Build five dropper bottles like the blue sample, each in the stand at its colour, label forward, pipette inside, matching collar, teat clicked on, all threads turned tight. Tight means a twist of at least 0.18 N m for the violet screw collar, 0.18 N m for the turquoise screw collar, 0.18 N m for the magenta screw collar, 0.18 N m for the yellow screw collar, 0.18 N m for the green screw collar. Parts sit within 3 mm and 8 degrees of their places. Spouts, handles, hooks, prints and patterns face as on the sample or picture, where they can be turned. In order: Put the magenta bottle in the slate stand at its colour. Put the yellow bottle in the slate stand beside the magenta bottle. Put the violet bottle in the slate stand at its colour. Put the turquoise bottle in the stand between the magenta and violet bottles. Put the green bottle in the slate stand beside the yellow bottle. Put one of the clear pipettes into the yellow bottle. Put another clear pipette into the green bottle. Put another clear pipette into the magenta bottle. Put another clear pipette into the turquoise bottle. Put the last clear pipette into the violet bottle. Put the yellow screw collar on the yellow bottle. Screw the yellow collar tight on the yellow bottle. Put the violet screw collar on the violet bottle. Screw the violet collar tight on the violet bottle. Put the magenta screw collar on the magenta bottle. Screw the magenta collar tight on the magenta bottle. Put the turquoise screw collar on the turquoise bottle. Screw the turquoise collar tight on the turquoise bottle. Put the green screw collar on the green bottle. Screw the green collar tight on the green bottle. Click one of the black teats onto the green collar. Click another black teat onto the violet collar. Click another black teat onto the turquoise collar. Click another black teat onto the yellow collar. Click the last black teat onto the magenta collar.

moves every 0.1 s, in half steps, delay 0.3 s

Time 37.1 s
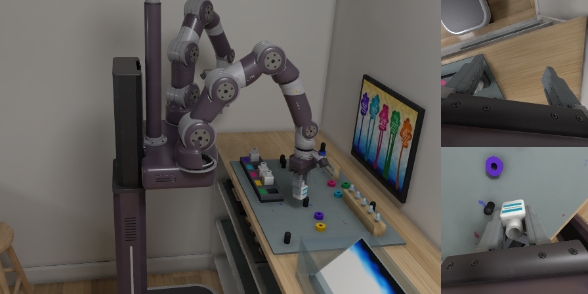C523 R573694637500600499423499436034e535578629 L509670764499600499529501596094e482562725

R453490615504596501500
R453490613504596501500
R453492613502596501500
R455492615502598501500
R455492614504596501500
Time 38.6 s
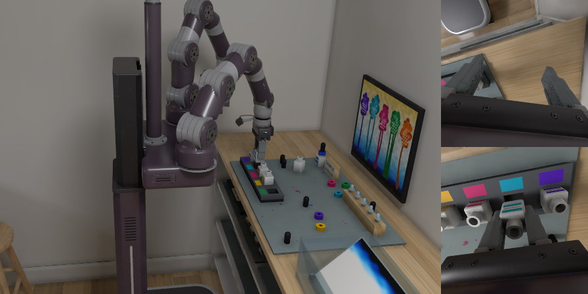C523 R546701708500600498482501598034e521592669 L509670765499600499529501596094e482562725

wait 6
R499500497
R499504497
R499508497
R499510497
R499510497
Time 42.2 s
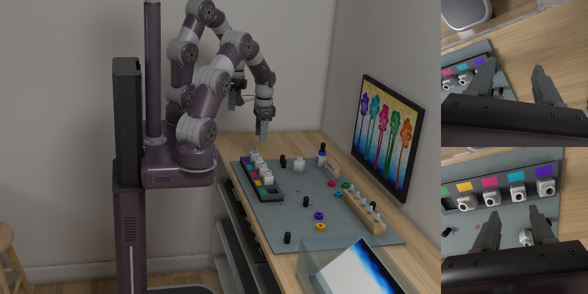C523 R546675704500600500481500598046e516578659 L523666756499600500534501594056e484561721

R510496372498494499500 L599534436499512497500
R510498372497494501500 L602534435499510497500
R510500372497494501500 L602534435499510497500
R510500372498494499500 L601534436499512497500
R510500372496494499500 L601534436499512496500
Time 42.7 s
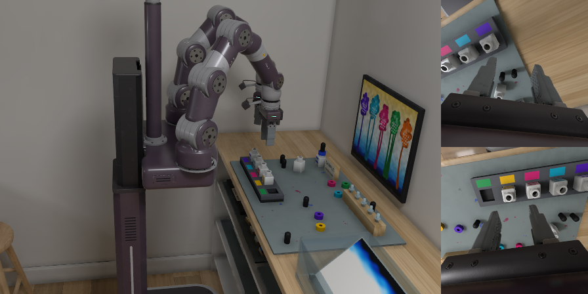C523 R549670674500600501477499597046e512567640 L550675740498600500544501590056e503568721

R510498372496494499500 L599536438499512496500
R510498372 L596544441501510498500
R510500372498496499500 L580560450501508498500
R511500374497494501500 L560566462499508497500
R509500380496494501500 L533556478
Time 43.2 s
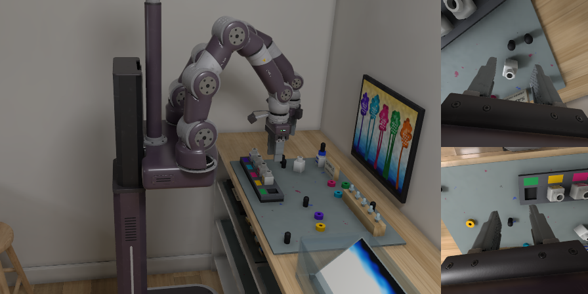C523 R552670638499600501472499596046e507562622 L579686722498600501553501585056e527584714

R507498396496496499500 L513538492
R503498427496496499500 L500518500
R501498456
R499500478
hold
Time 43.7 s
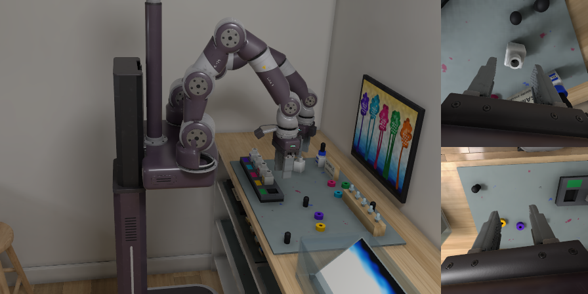C523 R555670612499600502468498595046e507562614 L588698717498600500556501583056e536595712

hold
hold
hold
hold
R497498501 L497498501
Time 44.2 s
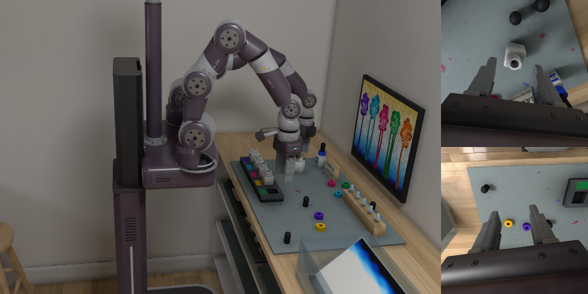C523 R555671608499600500467500594046e508562612 L588698717499600500556500583056e536595712

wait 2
L497512501500502500500
L497526503500504500500
L497544503
R499498502 L497554501
L498548499
L498530499501500498500
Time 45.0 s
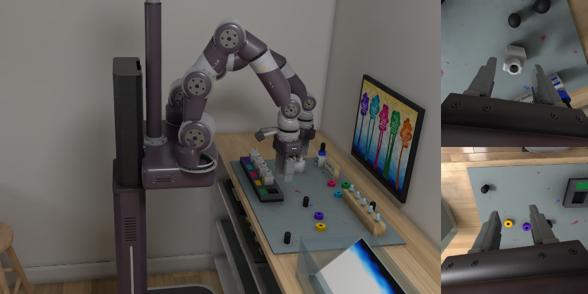C523 R555670608499600500467500594046e508562612 L588702718499600500557501582056e537597712

L498512499
hold
hold
L499498502500500500472
hold
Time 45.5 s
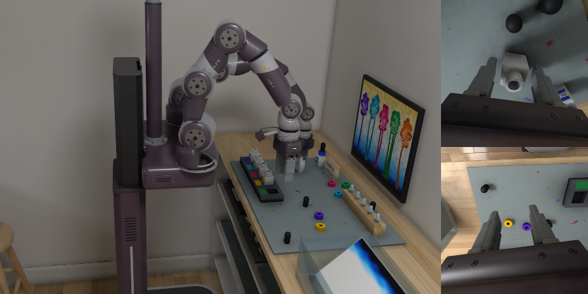C523 R555670609499600500467500594046e508562612 L588711717499600500557500582056e540603713

hold
hold
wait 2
L496484499500500500490
L495468496500496500500
L490448486500482500500
